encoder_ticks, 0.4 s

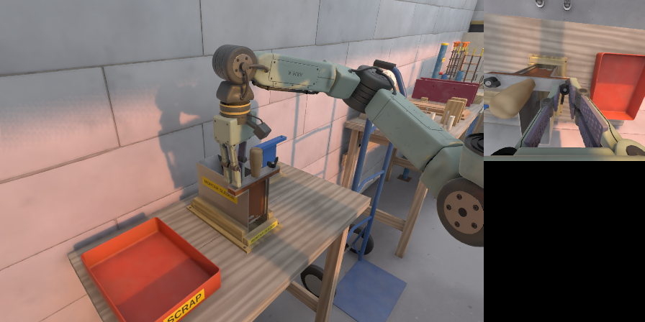R joints 34 108 -74 103 -68 101 -111, 656 163 210, 0 0 -100, -8 100 0, 15. Torso joints 617. Base. Camera 252 545 527, 64 -63 -45, -70 -71 0
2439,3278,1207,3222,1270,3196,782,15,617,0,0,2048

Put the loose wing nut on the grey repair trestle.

2438,3281,1210,3219,1273,3200,781,8,617,0,0,2048
